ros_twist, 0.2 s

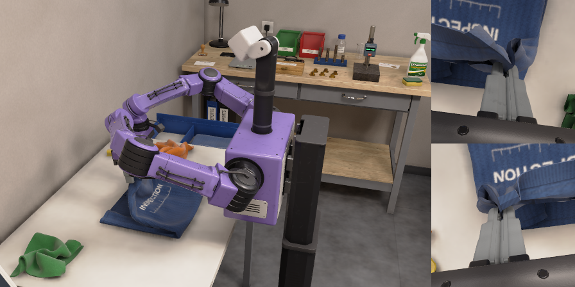R 486 -84 308, -15 -5 -99, 1 100 -6, 4. L 483 77 308, -15 5 -99, 1 100 5, 4. Base. Camera -153 1323 1159, 23 -86 -46, -96 -27 2

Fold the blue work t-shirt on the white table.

right_twist: {linear: {x: 0.060, y: 0.008, z: -0.101}, angular: {x: 0.01, y: 0.35, z: 0.00}}
right_gripper: {position: 0.006}
left_twist: {linear: {x: 0.042, y: 0.006, z: -0.099}, angular: {x: -0.02, y: 0.32, z: 0.02}}
left_gripper: {position: 0.000}
cmd_vel: {linear: {x: 0.000, y: 0.000}, angular: {z: 0.00}}
